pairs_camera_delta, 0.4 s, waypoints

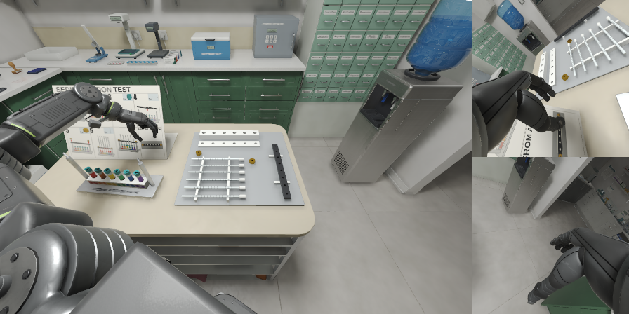R 475 150 246, 0 71 71, 85 -38 37, 81, tips 13 -10 103, 18 89 104, 3 90 105, -11 90 102, -24 88 86. L -334 -77 644, 9 68 73, -92 33 -20, 38, tips 13 -14 104, 20 -65 106, 5 -65 105, -8 -34 56, -18 -33 50. Base. Head 29 45. Camera 1397, 0 -71 -70

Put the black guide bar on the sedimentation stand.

R: position x=-2 y=+0 z=-1 rotation rx=+0.0 ry=+0.0 rz=+0.0 middle middle_x=+0 middle_y=+0 middle_z=+0 | L: position x=-1 y=+0 z=+0 grip=+1 thumb thumb_x=+0 thumb_y=+0 thumb_z=+0 index index_x=+0 index_y=+0 index_z=+0 middle middle_x=+0 middle_y=+0 middle_z=+0 ring ring_x=+0 ring_y=+0 ring_z=+0 little little_x=+0 little_y=+1 little_z=-1 | base forward=-40 left=+40 turn_left=-9.8 | head pan=-0.1 tilt=+0.0
